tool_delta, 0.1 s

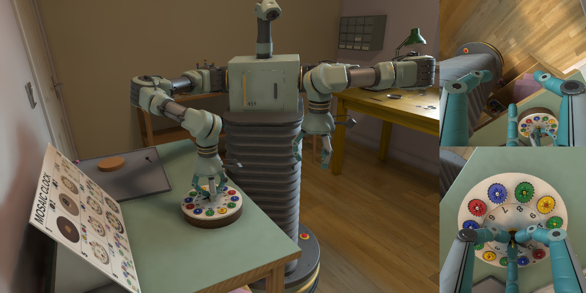R -59 522 830, 0 100 -1, -77 -1 -64, 10, tips 0 -13 130, 12 6 130, -12 6 129. L 268 421 862, 0 100 0, 24 0 -97, 80, tips 0 48 147, 42 -24 147, -41 -24 146. Base. Camera 1368, -2 39 92, 100 6 0

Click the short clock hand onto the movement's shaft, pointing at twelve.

R500501500500499500490t500502499i496498498m504498498 L499502501500500500501t500500500i500500500m500501500 B500500500
